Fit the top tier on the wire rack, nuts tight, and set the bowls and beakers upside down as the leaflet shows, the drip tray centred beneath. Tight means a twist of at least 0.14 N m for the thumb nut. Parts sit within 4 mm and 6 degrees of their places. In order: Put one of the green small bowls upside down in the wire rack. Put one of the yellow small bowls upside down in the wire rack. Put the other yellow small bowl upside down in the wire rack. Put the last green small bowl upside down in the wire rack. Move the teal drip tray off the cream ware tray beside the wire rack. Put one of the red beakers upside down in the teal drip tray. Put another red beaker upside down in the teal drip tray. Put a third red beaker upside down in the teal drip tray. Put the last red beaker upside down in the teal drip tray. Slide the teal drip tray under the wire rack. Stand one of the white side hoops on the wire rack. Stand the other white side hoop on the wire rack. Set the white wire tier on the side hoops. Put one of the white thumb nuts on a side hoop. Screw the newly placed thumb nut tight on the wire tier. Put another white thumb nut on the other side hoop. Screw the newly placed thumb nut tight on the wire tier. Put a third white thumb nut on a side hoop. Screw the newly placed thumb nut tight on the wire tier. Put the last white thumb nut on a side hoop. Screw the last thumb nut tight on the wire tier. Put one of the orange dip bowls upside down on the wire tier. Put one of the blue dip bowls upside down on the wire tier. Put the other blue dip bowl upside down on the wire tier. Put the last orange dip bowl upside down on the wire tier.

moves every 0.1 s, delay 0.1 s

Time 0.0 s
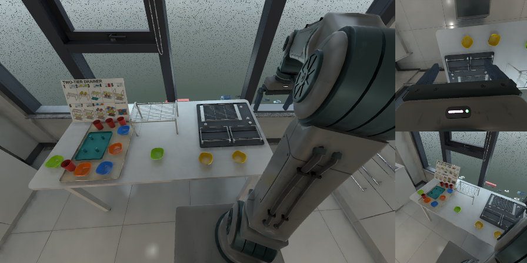C549 R573599368500600500400500496110e542523288

hold
B500500502
B500500507
B500500514
B500500522
B500500528
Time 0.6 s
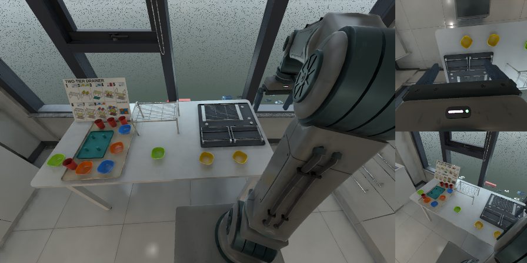C549 R573599368500600500400500496110e542523288

R499500500 B500500535
B500500541
B500500547
B500500552
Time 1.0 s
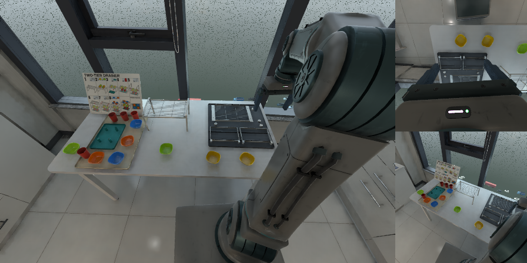C549 R573599368500600500400500496110e542523288

B500500557
B500500562
B500500567
R499500500 B500500572
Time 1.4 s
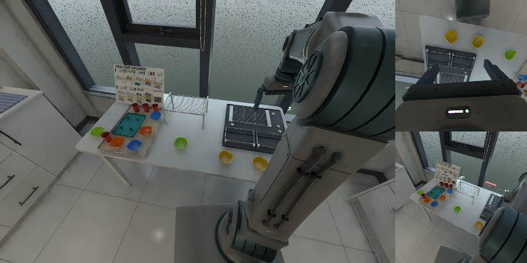C549 R573599368500600500400500496110e542523288

B500500576
B500500579
B500500582
B500500584
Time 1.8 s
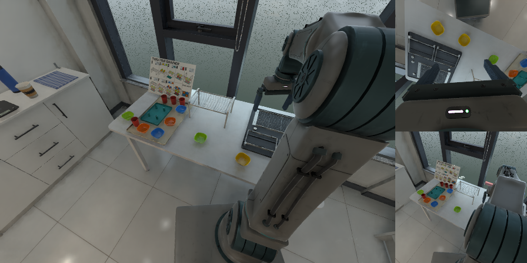C549 R573599368500600500400500496110e541523288

B500500586
B500500587
B500500588
B500500588
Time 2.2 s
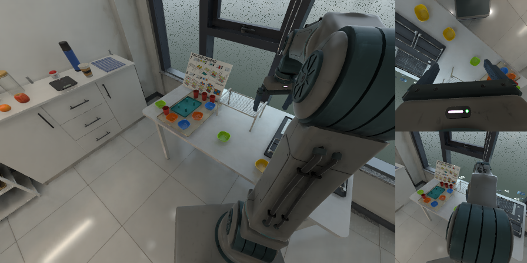C549 R573599368500600500400500496110e541523288

B500500587
B500500586
B500500585
B500500583
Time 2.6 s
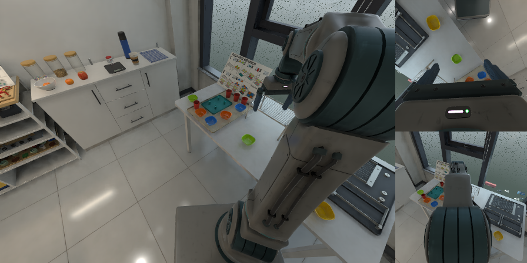C549 R573599368500600500400500496110e541523288

B500500580
B500500576
B500500572
B500500568
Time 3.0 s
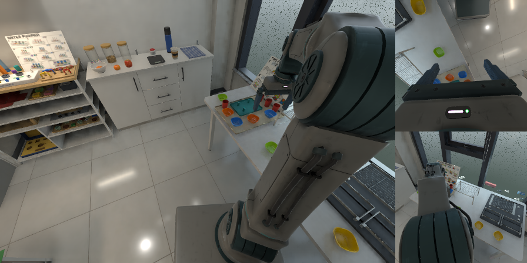C549 R573599368500600500400500496110e541523288

B500500563
B500500558
B500500553
R501500500 B500500547
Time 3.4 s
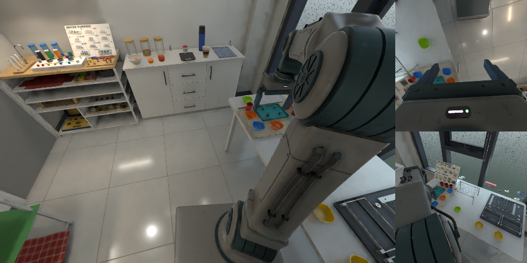C549 R573599368500600500400500496110e542523288

B500500541
B500500534
B500500528
B500500522
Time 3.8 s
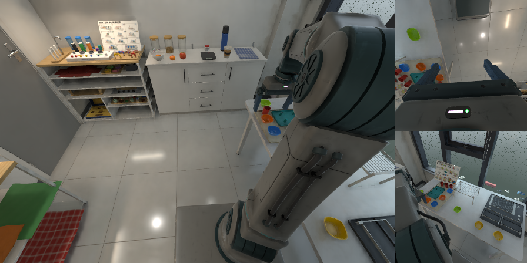C549 R573599368500600500400500496110e542523288

R501500500 B500500515
B500500508
B502500502
B508500500
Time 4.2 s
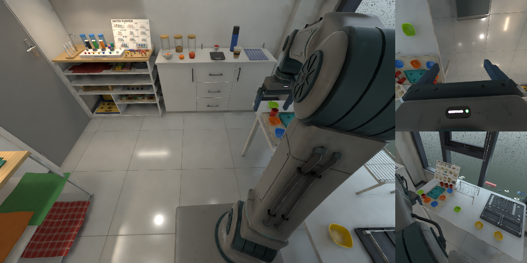C549 R573599368500600500400500496110e542523289

B518500499
B528500499
B537500500
B545500500
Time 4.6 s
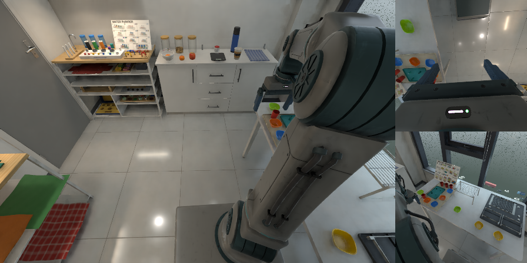C549 R573599368500600500400500496110e542523288

B552500500
R500500501 B558500500
B563500501
B567500501
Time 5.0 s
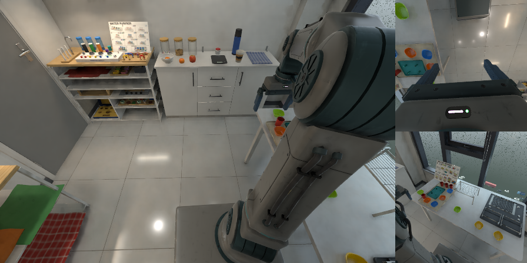C549 R573599368500600500400500496110e542523288

B569500501
B570500501
B570500501
B569500501
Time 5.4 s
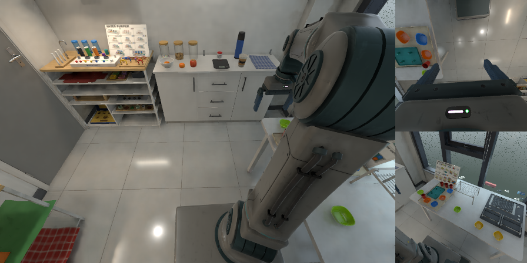C549 R573599368500600500400500496110e542523288

B567500500
B563500500
B557500500
B550500501
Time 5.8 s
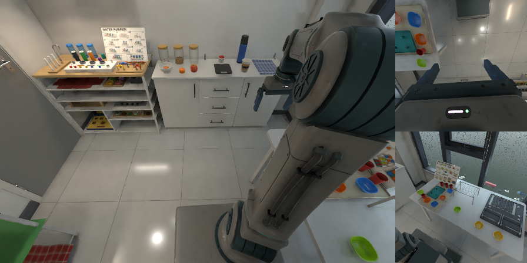C549 R573599368500600500400500496110e542523288

B543500501
B535500501
B526500500
B517500500
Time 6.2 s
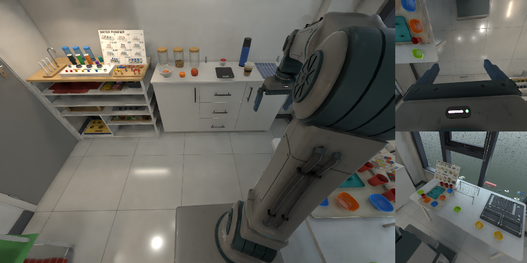C549 R573599368500600500400500496110e542523289

hold
B501500497
B499500491
B499500483
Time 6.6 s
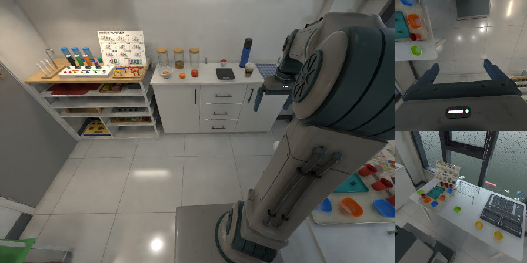C549 R573599368500600500400500496110e543523288

B498500475
R501500500 B498500469
B497500463
R501500500 B497500457
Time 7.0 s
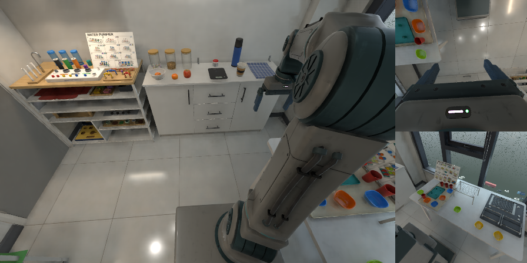C549 R573599368500600500400500496110e542523288

B497500451
B497500445
B496500440
B495500435
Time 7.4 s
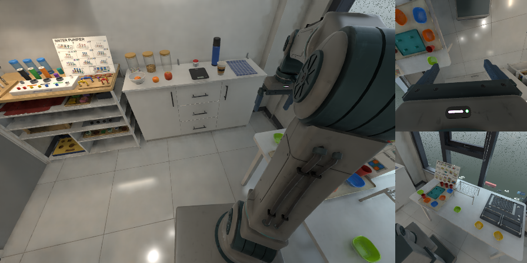C549 R573599368500600500400500496110e542523288

B495500431
B495500426
R501500500 B495500423
B494500419
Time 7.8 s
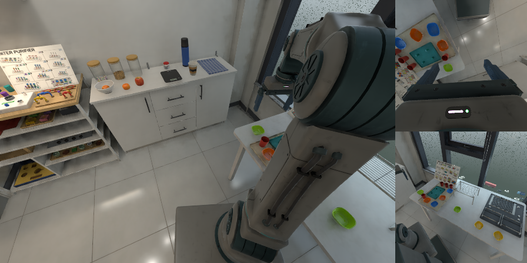C549 R574599368500600500400500496110e542523288

B494500417
B494500414
B494501413
B494501412
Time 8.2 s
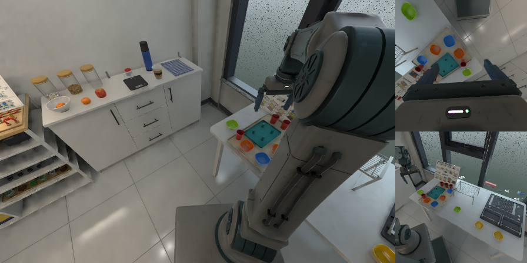C549 R574599368500600500400500496110e544523288

B494501412
B494501413
B494501414
B494501415
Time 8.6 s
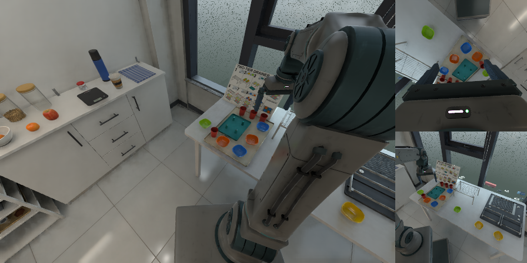C549 R574599368500600500400500496110e542523288

B494501417
B494501420
B495500423
B495500427
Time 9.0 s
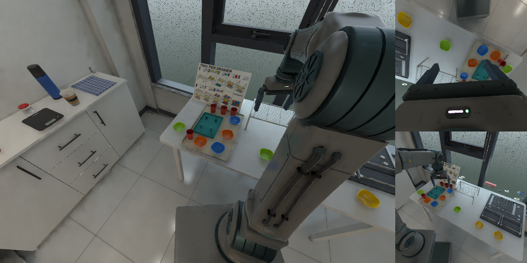C549 R574599368500600500400500496110e542523288

B495500431
B496500436
B496500441
R499500501 B496500447
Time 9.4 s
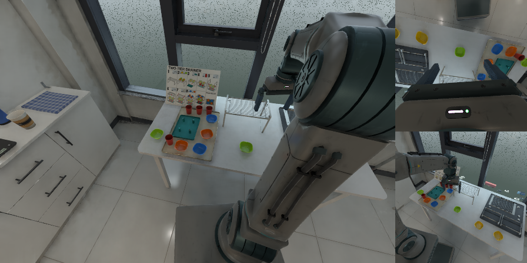C549 R574599368500600500400500496110e543523288

R499500500 B497500453
B497500459
B498500465
B498500471
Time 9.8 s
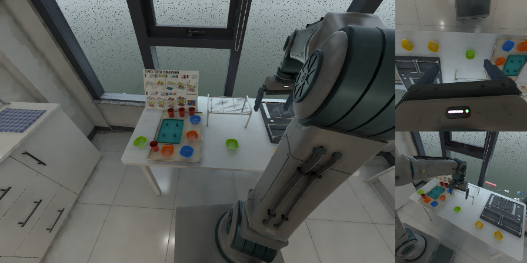C549 R573599368500600500400500496110e542523288

B498500478
R499500500 B499500485
R499500500 B500500492
R499500501
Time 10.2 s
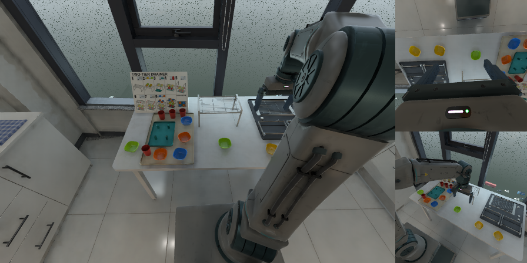C549 R573599368500600500400500496110e542523288

hold
hold
hold
hold
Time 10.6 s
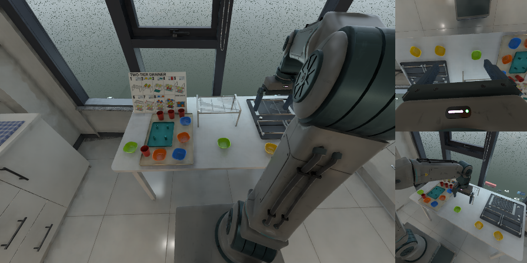C549 R573599368500600500400500496110e542523288

R497507503501500500483
R493515506503501499500
R489527510505502498500
R486537513508503498500
